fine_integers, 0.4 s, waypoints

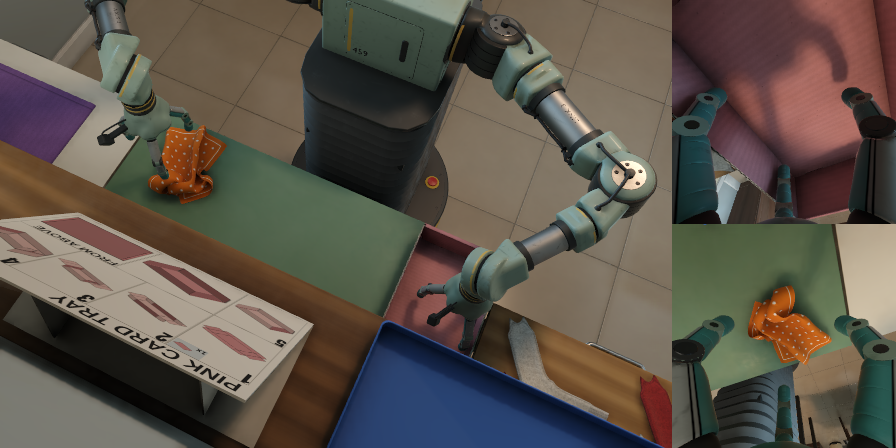R 463 -336 150, 0 0 -100, -80 -60 0, 122, tips 0 -69 147, 60 35 147, -59 34 146. L 489 361 35, 0 0 -100, 0 -100 0, 139, tips 0 78 147, 67 -39 147, -67 -39 147. Base. Camera 881 227 1191, -36 -14 -92, -42 91 3
46344,-33606,14976,28023,-14091,-7,12202,0,-6906,14695,6027,3496,14670,-5908,3427,14646,48860,36069,3511,-31409,27,40,13870,0,7766,14714,6683,-3887,14742,-6666,-3869,14704,0,0,0

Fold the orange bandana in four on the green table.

47055,-33863,14933,27629,-14834,-35,9005,0,-5779,14687,4358,2507,14662,-4096,2428,14640,48832,35177,9660,-31415,-98,36,10749,0,6410,14684,5128,-3009,14714,-5009,-2869,14681,9,-1,-1
